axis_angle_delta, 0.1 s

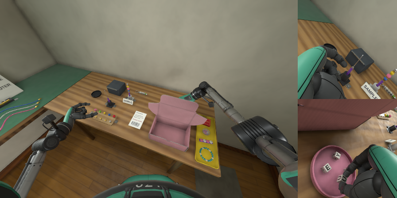R 550 -245 799, 13 4 -99, -27 96 0, 2, tips 15 35 124, 16 60 125, 7 45 64, -10 41 57, -22 41 52. L 460 305 944, 64 -67 -39, -73 -68 -4, 48, tips 15 -3 124, 15 -88 122, 6 -43 75, -10 -40 66, -22 -39 60. Base. Head -1 43. Camera 123 -2 1378, 68 -2 -73, -2 -100 0

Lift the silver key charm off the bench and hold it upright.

right position: 0.0 -0.1 3.3; rotation: 0.49 0.33 -0.81 0.5; gripper: 0.0; thumb: 0.1 0.6 -0.1; index: 0.1 -0.6 -0.2; middle: 0.0 0.0 0.0; ring: 0.0 0.0 0.0; little: 0.1 -0.1 0.0
left position: 2.1 -1.0 0.8; rotation: 0.96 0.18 -0.20 15.2; gripper: 3.2; thumb: 0.1 -1.2 -1.5; index: 0.1 1.2 -1.5; middle: 0.0 0.0 0.0; ring: 0.1 0.0 0.0; little: 0.0 0.0 0.0
